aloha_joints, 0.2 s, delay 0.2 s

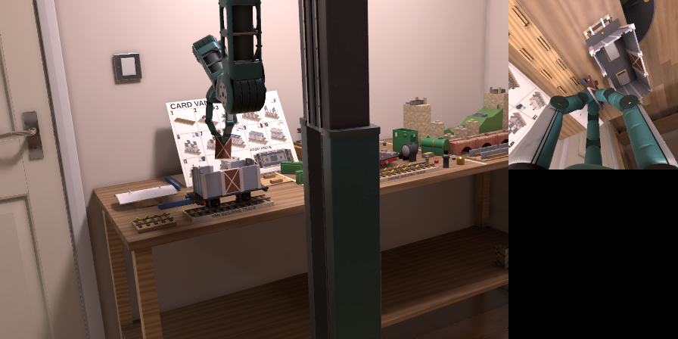R joints 79 -1 120 -27 -95 -130, 103 -314 193, 10 2 -99, 72 69 9, 2, tips 0 -8 153, 10 6 153, -8 4 152. Torso joints 843. Base. Camera 264 1103 436, -16 -96 -24, -98 18 -7
[1.384, -0.020, 2.088, -0.480, -1.658, -2.266, 0.02, 0.000, -0.008, 0.153, 0.010, 0.006, 0.153, -0.008, 0.004, 0.152, 0.843, 0.000, 0.000, 0.000]

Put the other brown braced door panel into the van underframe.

[1.326, -0.083, 2.177, -0.476, -1.717, -2.247, 0.00, 0.000, -0.004, 0.151, 0.004, 0.002, 0.150, -0.004, 0.003, 0.151, 0.843, 0.000, 0.000, 0.000]
